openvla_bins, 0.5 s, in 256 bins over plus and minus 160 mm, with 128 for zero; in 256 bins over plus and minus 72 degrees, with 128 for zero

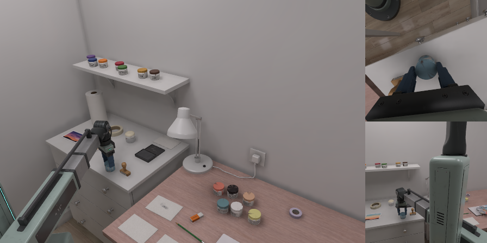R -397 220 1551, 5 87 48, -65 -34 68, 52. Camera 973, -5 -87 -48

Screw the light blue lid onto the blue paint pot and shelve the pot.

128 128 128 133 220 179 114
